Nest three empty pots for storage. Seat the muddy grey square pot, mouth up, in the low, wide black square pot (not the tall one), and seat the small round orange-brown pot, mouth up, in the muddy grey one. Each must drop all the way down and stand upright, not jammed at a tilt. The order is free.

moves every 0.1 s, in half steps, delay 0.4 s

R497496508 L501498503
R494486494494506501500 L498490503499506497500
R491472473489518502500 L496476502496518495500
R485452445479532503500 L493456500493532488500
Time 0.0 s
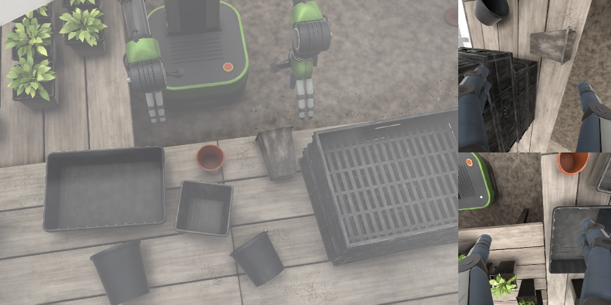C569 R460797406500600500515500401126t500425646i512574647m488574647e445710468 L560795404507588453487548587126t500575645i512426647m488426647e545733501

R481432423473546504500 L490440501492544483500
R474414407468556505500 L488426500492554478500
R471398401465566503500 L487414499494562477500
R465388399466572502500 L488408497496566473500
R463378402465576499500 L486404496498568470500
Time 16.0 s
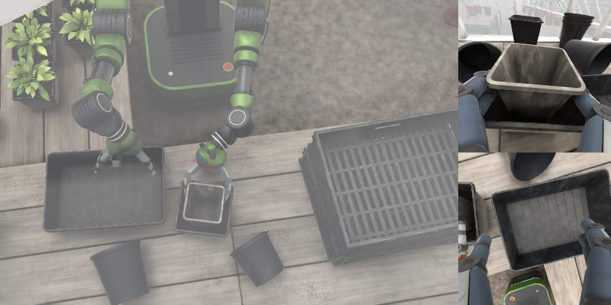C569 R440814357490594467401491506126t500425646i512574647m488574647e427790457 L496837346488527404401499513091t500555646i512446647m488448647e528811483

Rt500511500i500489500m500489500 Lt500502500i500498500m500498500
Rt500502500i500499500m500499500 Lt500502500i500497500m500497500
Rt500512501i500491501m500491501 Lt500503500i500497500m500496500
Rt500502500i500499500m500499500 Lt500508500i500493500m500491500
Rt500511501i500491501m500491501 Lt500513500i500488500m500487500
Rt500497499i500503499m500503499 Lt500509500m500489499
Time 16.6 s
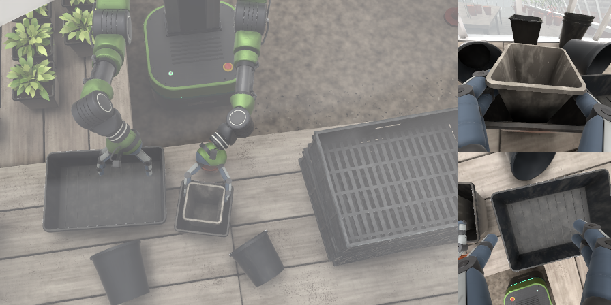C569 R440814357490594467401491506109t500436646i512562647m488562647e427790457 L496837346488527404401499513095t500557646i512444647m488447648e528811483

Rt500496499i500502499m500502499 Li500495500
hold
L502492516i500501500
L505484537
L510472566
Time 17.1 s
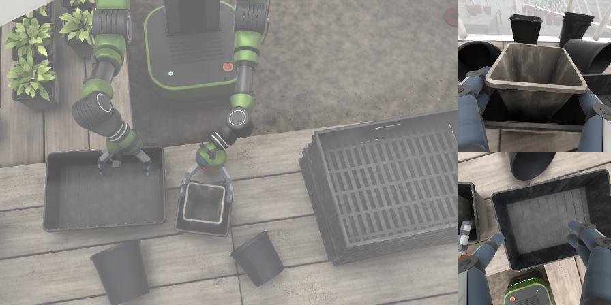C569 R440814357490594467401491506095t500444647i512557648m488557648e427790457 L496837346488527404401499513120t500570646i512431647m488433648e528811483

L517456595
R513498509 L529442614499498502500
R534500517 L541428621499492502500
R564504530 L559426619500488500500
R594508539 L580432609500484500500
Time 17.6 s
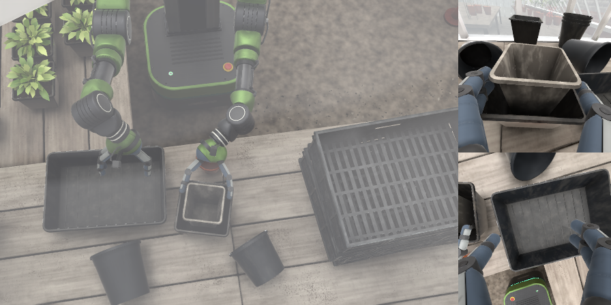C569 R440814356490594467401491506103t500439646i512560647m488560647e427790457 L496836350488527405401499513122t500570646i512431647m488432647e529818488

R616512549 L604450593500484500500
R633514555 L626474574500484500500
R632518557493498500500 L640494560500484500500
R620522554478492500500 L646506551500484500500
R604530548467486500500 L643510547499482502500
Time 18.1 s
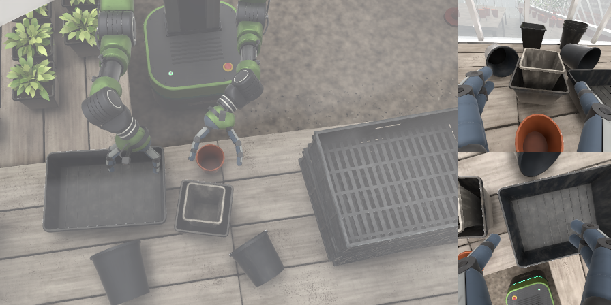C569 R448814360490594467401492506104t500439646i512560647m488560647e431794459 L504823372492527404400499508122t500570646i512431647m488431647e532837506

R592534545458482499500 L640512545500484500500
R589540543455480500500 L626510541498484499500
R585546541452480500500 L606510535498488499500
R584552540452480500500 L575506524500490500500
R580558538451480499500 L543504514500494500500
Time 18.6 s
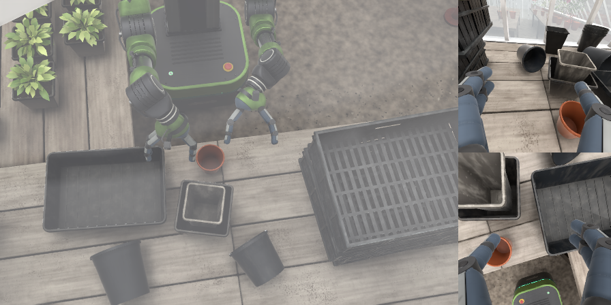C569 R472818370491591459400492504104t500439646i512560647m488560647e444809467 L531821385502527404400498497122t500570646i512431647m488431647e540844517

R574560536453482498500
R565558532458484499500
R548544526467486500500
R530526517 L499498502
hold
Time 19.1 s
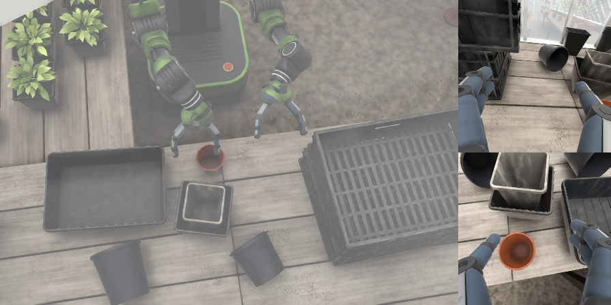C569 R490827377499573432401491493104t500439646i512560647m488560647e448829484 L551823391510527404401498489122t500570646i512431647m488431647e545847522

hold
hold
hold
hold
hold
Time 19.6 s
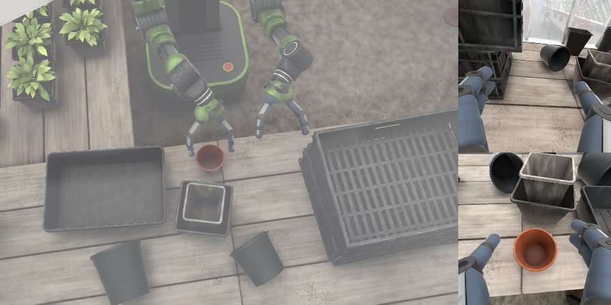C569 R499835381505558418402490486104t500439646i512560647m488560647e448839496 L552824391511527404401498488122t500570646i512431647m488431647e545847522

R497498501
R497498498 L497496501
hold
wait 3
R499514502
R499530502
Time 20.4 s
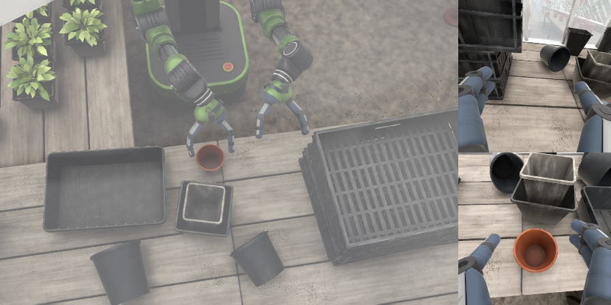C569 R499835381506557418402490486104t500439646i512560647m488560647e448838496 L552823391511527404401499488122t500570646i512431647m488431647e545847522

R498550499
R498558499
R498554499
R499546502
R499528502
hold
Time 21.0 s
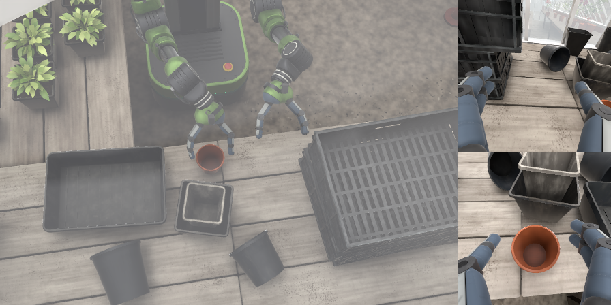C569 R499840380505558418402490486104t500439646i512560647m488560647e448839497 L551823391511527404401499488122t500570646i512431647m488431647e545847522

R499504502
hold
hold
hold
Rt500508500i500492500m500492500
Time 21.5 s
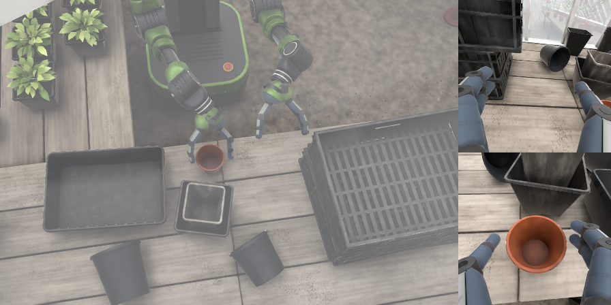C569 R499848380506557418402490486104t500439646i512560647m488560647e447841499 L551823391511527404401499488122t500570646i512431647m488431647e545847522

Rt500511500i500489500m500489500
Rt500511500i500489500m500489500
Ri500497500m500497500
Rt500502500i500499500m500498500
Rt500505500i500498500m500495500
Rt500508500i500495500m500492500
hold
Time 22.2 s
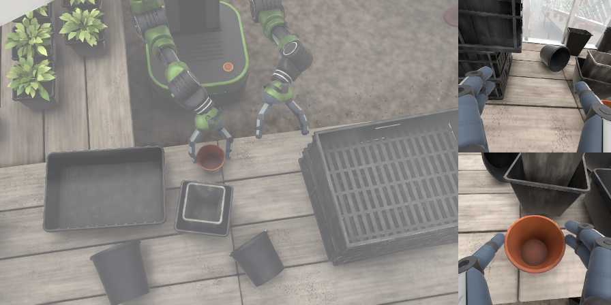C569 R499848380506557418402490486086t500448646i512550647m488551647e447841499 L551823391511527404401499488122t500570646i512431647m488431647e545847522

R499486502t500510500i500493500m500488500
R497462501i500494500m500487500
R497428498498502499500t500510500i500495500m500486500
R496394495500504500500i500496500m500485500
R495366490500508500500t500510500
R494344484500510500500
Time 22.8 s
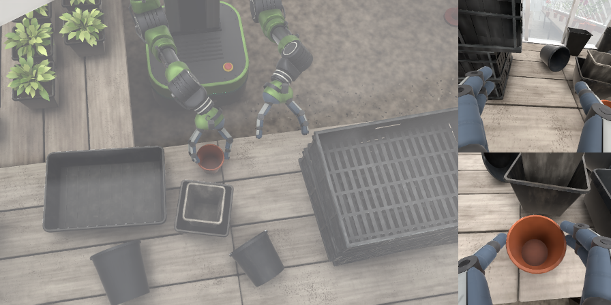C569 R499848380506558418402490486079t500451646i512544647m488551646e447841499 L551823391511527404401499488122t500570646i512431647m488431647e545847522

R490340475500510500500
R485346464500510500500
R480372454500510500500
R475410446500508500500
R478448450500506500500
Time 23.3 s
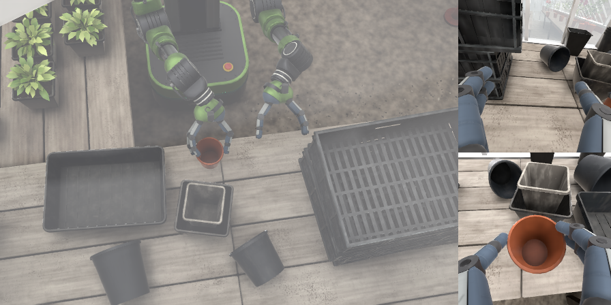C569 R498828378503557418401490489074t500453646i512538647m488550646e450835492 L551823391511527404401499488122t500570646i512431647m488431647e545847522

R483474468
hold
R497494498498500499500
R499498502
hold
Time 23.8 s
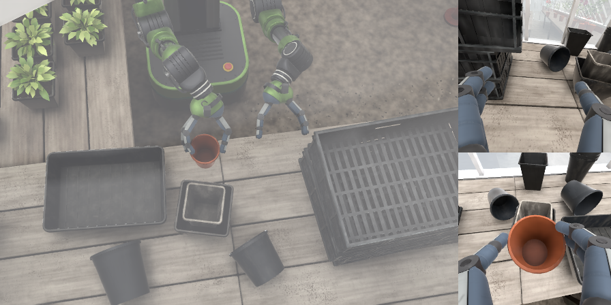C569 R495805369498557418401490495073t500453646i512538647m488550647e453822479 L552823391511527404401498488122t500570646i512431647m488431647e545847522

R498500499
R500498481
R503498459
R503498428
R504498405
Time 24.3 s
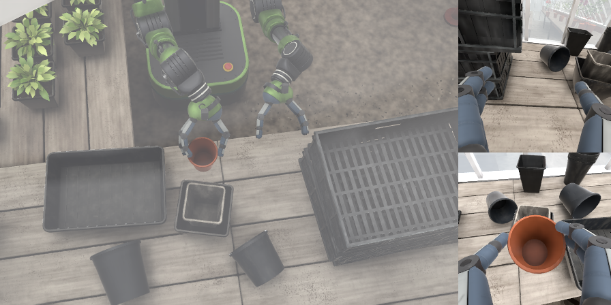C569 R494803367498557418401490496073t500454646i512538647m488550647e453820478 L551823391511527404401499488122t500570646i512431647m488431647e545847522

R504502391
R504512386
R504540402
R503568426
R501592458
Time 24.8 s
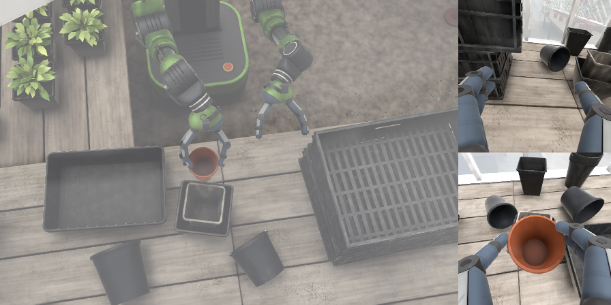C569 R495804358498557418401490496073t500454646i512538647m488550647e453814473 L551823391511527404401499488122t500570646i512431647m488431647e545847522

R498598482
R498588496
R497570501
R498542503
hold
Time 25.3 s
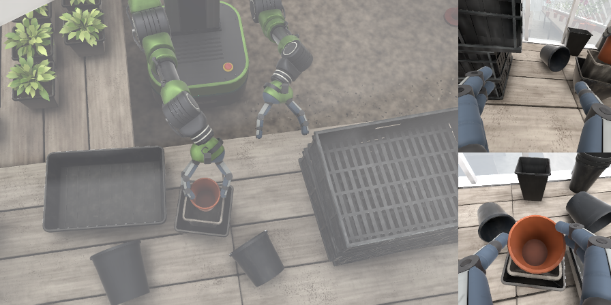C569 R496812339498557418401490496073t500454646i512538647m488550647e454798465 L551823391511527404401499488122t500570646i512431647m488431647e545847522

hold
R500500504
hold
hold
hold
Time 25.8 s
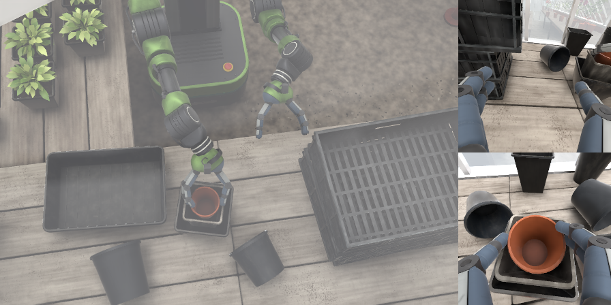C569 R496826338498557418401490496073t500454646i512538647m488550647e453801466 L551823391511527404401499488122t500570646i512431647m488431647e545847522

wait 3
Rt500504500m500493500
Rt500499500m500500501
Rt500498500i500502500m500502500
Rt500497500i500503500m500502500
Rt500497500i500505500m500503500
Rt500493500i500512500m500507500
Rt500493500i500515500m500507500
Rt500495500m500503500
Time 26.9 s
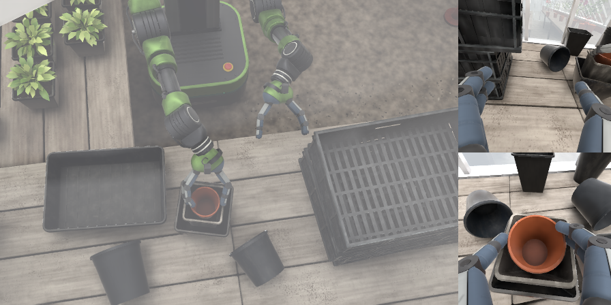C569 R496826339498557418401490496076t500452646i512538647m488552647e453801466 L551823391511527404401499488122t500570646i512431647m488431647e545847522

Rm500498500
Rm500497500
R500486504m500497500
R500468504
R498444506
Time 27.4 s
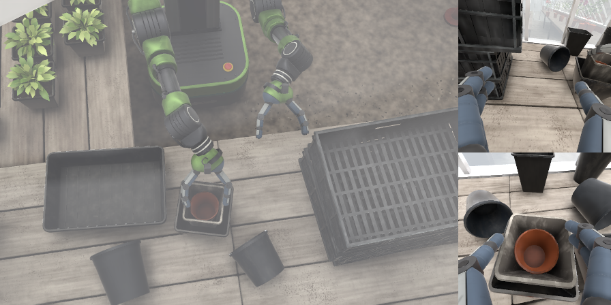C569 R496826339498557418401490496095t500444646i512553647m488559647e453801466 L551823391511527404401499488122t500570646i512431647m488431647e545847522

R496420509
R493406519
R489398531
R487408539
R487422539
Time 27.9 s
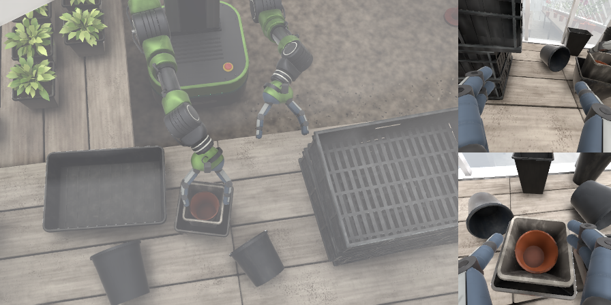C569 R496823339498557418401490496095t500444646i512555647m488556647e453801466 L551823391511527404401499488122t500570646i512431647m488431647e545847522

R489444531
hold
R496486509
hold
hold
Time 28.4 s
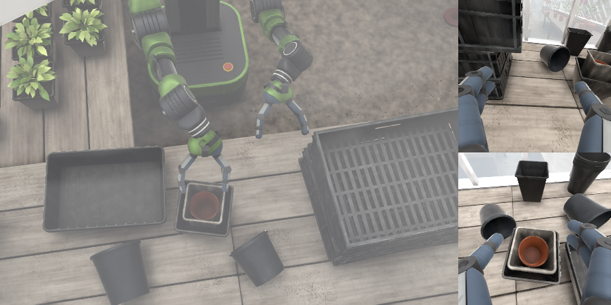C569 R495805344498557418401490496095t500444646i512555647m488556647e453802466 L551823391511527404401499488122t500570646i512431647m488431647e545847522

hold
hold
hold
hold
hold
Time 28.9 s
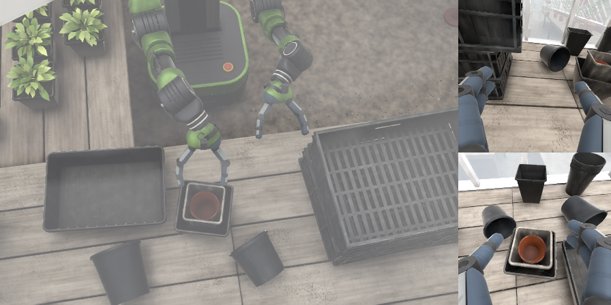C569 R494801346498557418401490496095t500444646i512555647m488556647e453802466 L551823391511527404401499488122t500570646i512431647m488431647e545847522

hold
hold
hold
hold
hold
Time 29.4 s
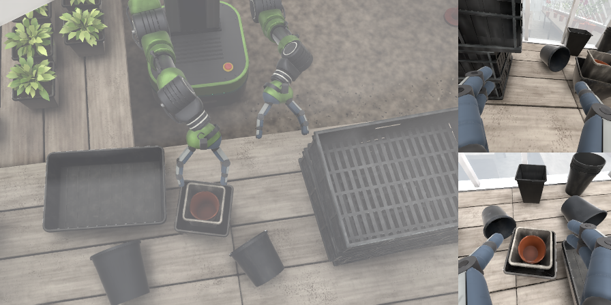C569 R494801346498557418401490496095t500444646i512555647m488556647e453803466 L551823391511527404401499488122t500570646i512431647m488431647e545847522

done
